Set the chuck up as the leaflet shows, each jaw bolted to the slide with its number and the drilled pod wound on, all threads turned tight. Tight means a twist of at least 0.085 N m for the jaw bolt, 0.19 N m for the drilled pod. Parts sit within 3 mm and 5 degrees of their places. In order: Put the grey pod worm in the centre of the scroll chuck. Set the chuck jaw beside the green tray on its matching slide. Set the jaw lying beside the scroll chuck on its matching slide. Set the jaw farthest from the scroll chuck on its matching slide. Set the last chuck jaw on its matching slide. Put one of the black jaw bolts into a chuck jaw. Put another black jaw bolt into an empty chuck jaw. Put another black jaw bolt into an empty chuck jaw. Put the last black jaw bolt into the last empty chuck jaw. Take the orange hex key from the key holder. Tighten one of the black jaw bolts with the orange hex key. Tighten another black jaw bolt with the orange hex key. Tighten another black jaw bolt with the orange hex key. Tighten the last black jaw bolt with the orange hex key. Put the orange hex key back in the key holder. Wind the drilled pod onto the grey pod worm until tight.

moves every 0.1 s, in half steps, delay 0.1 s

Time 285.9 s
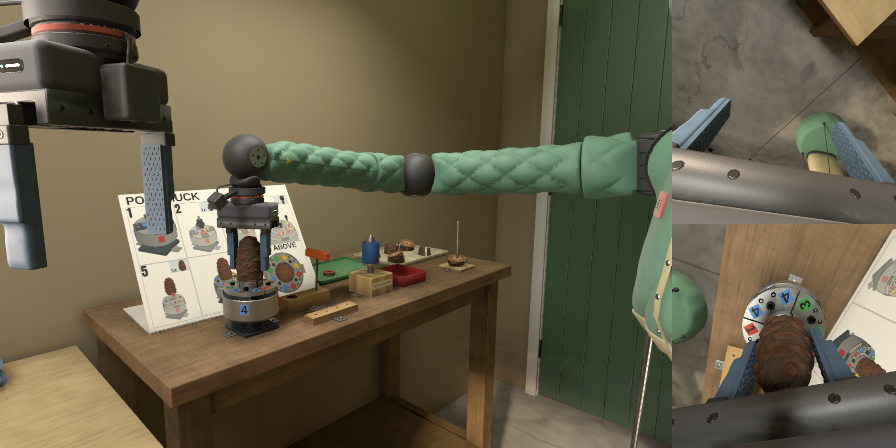C509 R454554472499600500406499534055e552512553 L455515334500600500530500595110e563440267

hold
hold
hold
R504496500500504498500
R504496500500508498500
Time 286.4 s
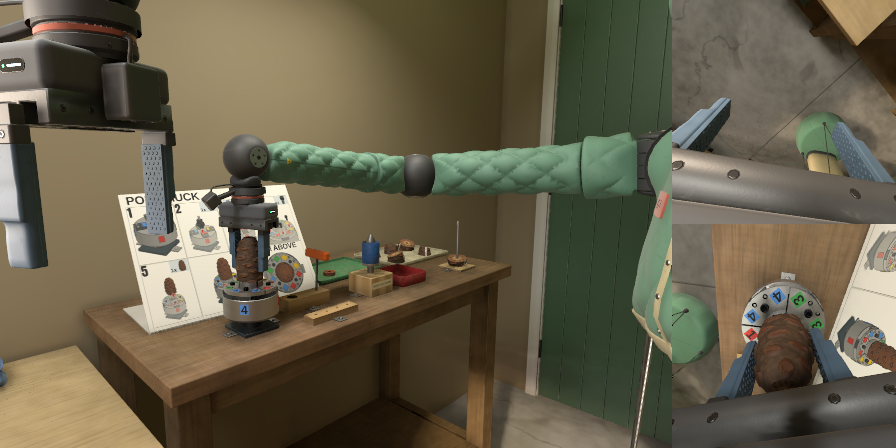C509 R454554472499600500411499545054e552512553 L455514335500600500530500595110e563440267

R504496500500508500500
R504496502498508500500
hold
hold
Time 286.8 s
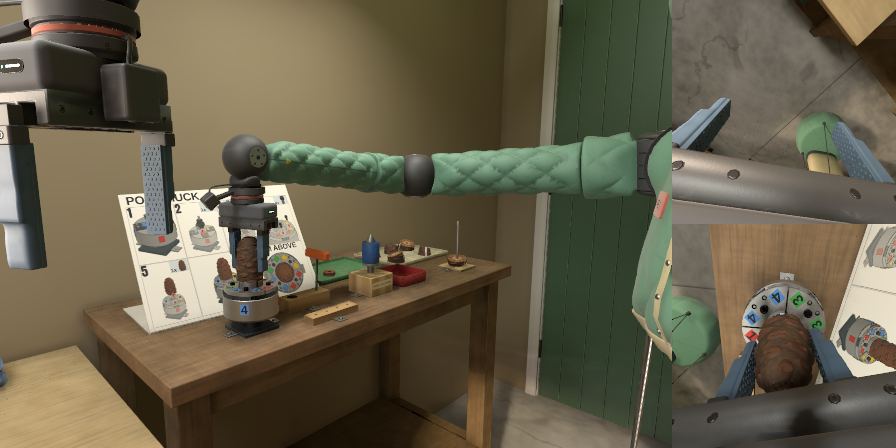C509 R454554472499600500412499548054e552512552 L455515334500600500530500595110e563440267

hold
R504496500500502500522
hold
hold
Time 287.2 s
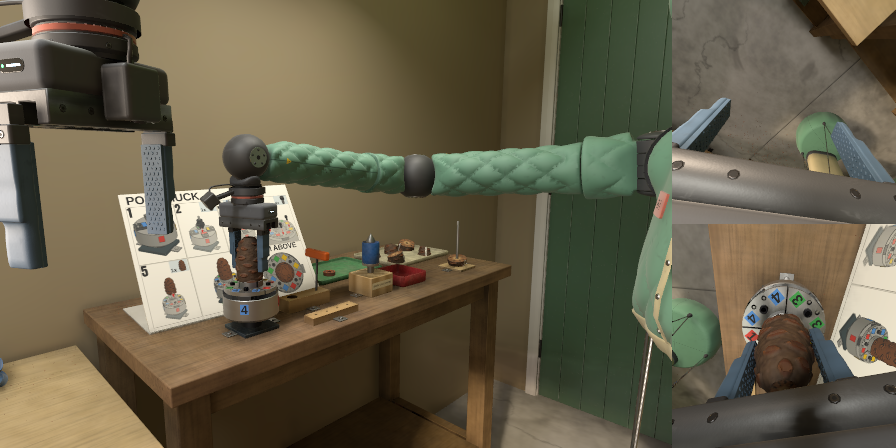C509 R454554472499600500413499549066e552513553 L455514334500600500530500595110e563440267

hold
R502474502
R502432502
R504396502
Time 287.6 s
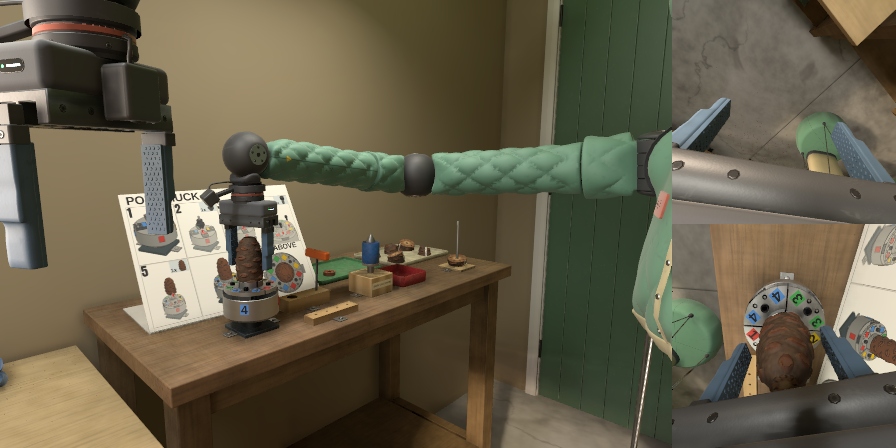C509 R454551472499600500413500550076e552512553 L455515334500600500530500595110e563440267

R508384502500498500500
R522388503500492500500e496442492
R546402501500484500500e511426511
R568424504500476500500e522434527
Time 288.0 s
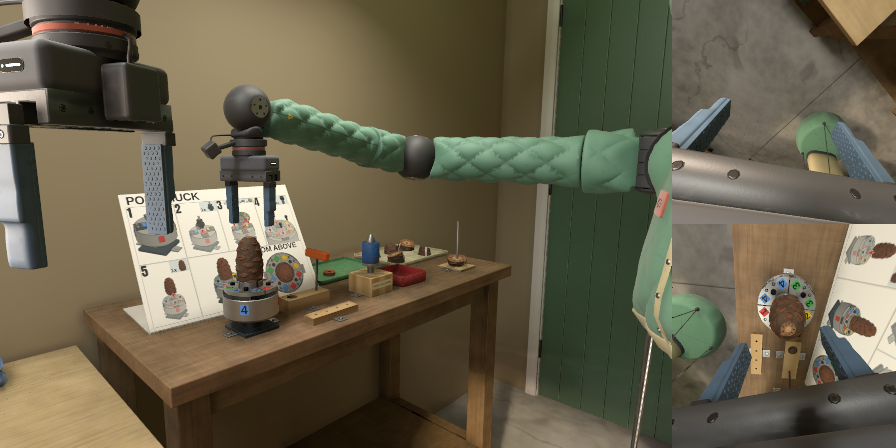C509 R457529472499600500411500546076e552501552 L455514334500600500530500595110e563439267

R582458505500472500500e530452536
R576482504500472498500e528466533
R558496503500478498500e517480519
R536502502e504500506
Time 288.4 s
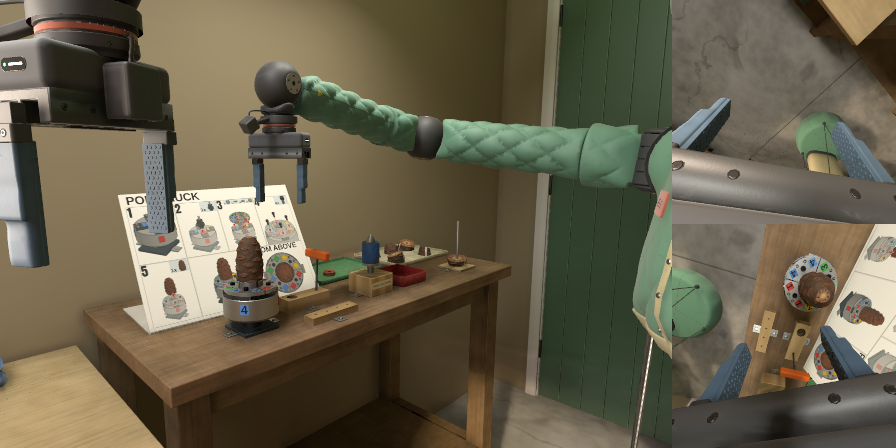C509 R473521473499600500404499527076e560487563 L455514335500600500530500595110e562440267

R516502501500496500500
hold
hold
hold
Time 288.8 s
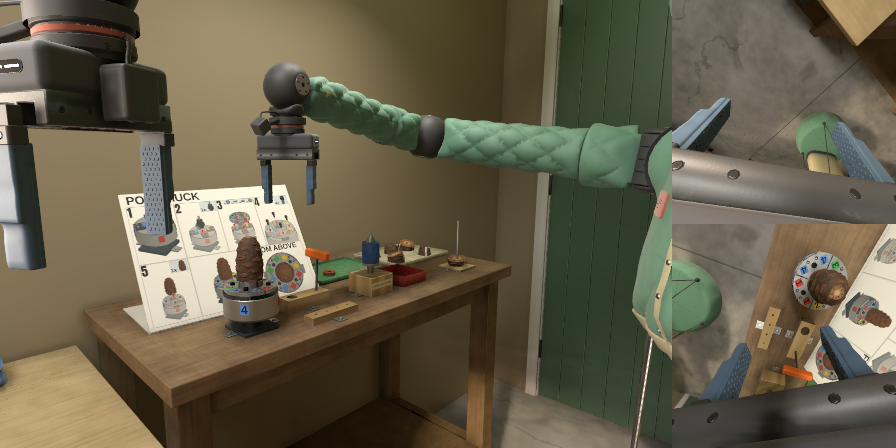C509 R474522473499600500403499526076e561487564 L455515334500600500530500595110e562440267

hold
hold
hold
hold
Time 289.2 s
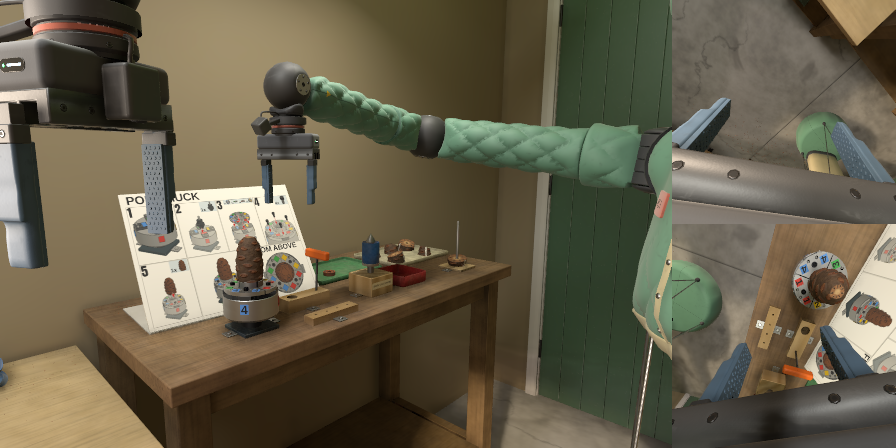C509 R474522473499600500403499526076e561487564 L455514334500600500530500595110e562440267

hold
hold
hold
hold
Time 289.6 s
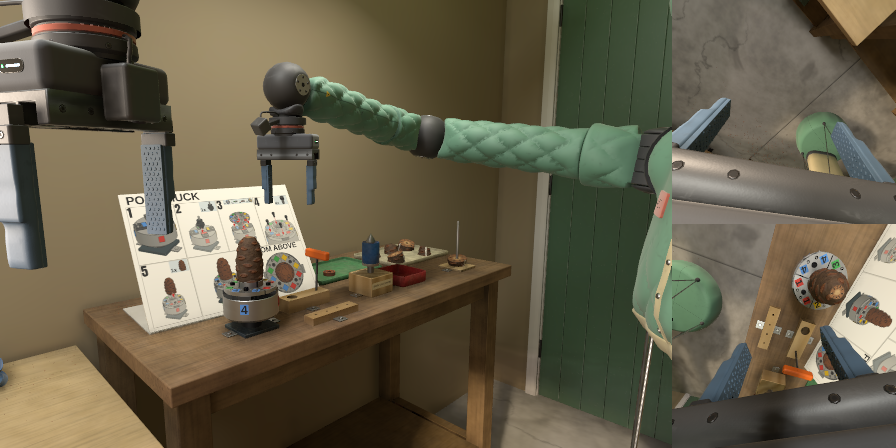C509 R474522473500600500403500526076e561487564 L455515334500600500530500595110e562440267

hold
hold
hold
hold
